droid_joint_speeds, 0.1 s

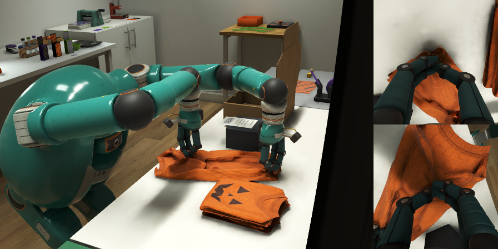R joints 138 32 -80 103 105 -86 -51, 391 86 825, 0 0 -100, -88 47 0, 0, tips 0 -1 141, 12 2 143, -12 6 145. L joints 122 48 -71 69 -88 98 -55, 635 127 811, -1 3 -100, -22 -97 -3, 0, tips 0 2 141, 12 -3 144, -12 -6 145. Torso joints 276. Base. Camera 986 -956 1408, -46 80 -38, 87 49 -3

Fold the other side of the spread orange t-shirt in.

[0.01, -0.09, 0.00, -0.06, -0.01, 0.00, 0.03, 1.00, 0.000, 0.000, 0.000, 0.000, 0.000, 0.000, 0.000, 0.000, 0.000, 0.02, -0.02, -0.05, -0.01, -0.03, 0.07, 0.12, 1.00, 0.000, 0.000, 0.000, 0.000, 0.000, 0.000, 0.000, 0.000, 0.000, 0.000, 0.000, 0.000, 0.00]
